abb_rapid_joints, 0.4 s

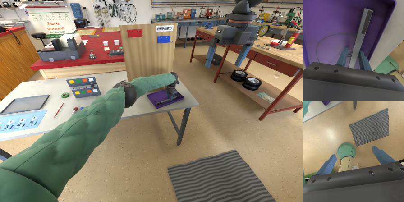R joints -10 132 24 126 -51 74 -136, 552 -328 502, 0 0 -100, 0 -100 0, 110. L joints 79 -15 -106 31 95 -74 -23, 943 -255 17, 0 0 -100, -93 -36 0, 33. Torso joints 680. Camera 148 -15 688, 76 -7 -65, -10 -99 0
T_ROB_R: MoveAbsJ [-9.8,131.8,24.2,126.4,-50.6,74.0,-136.4], vmax, fine, tool0;
T_ROB_R: g_MoveTo 110.0;
T_ROB_L: MoveAbsJ [79.3,-14.7,-105.6,30.7,95.5,-74.1,-22.6], vmax, fine, tool0;
T_ROB_L: g_MoveTo 33.1;
Set_torso [679.6];

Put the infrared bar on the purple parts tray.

T_ROB_R: MoveAbsJ [-9.8,131.8,24.2,126.5,-50.7,74.0,-136.4], vmax, fine, tool0;
T_ROB_L: MoveAbsJ [80.1,-14.1,-105.8,32.2,96.1,-74.3,-21.9], vmax, fine, tool0;
T_ROB_L: g_MoveTo 37.8;
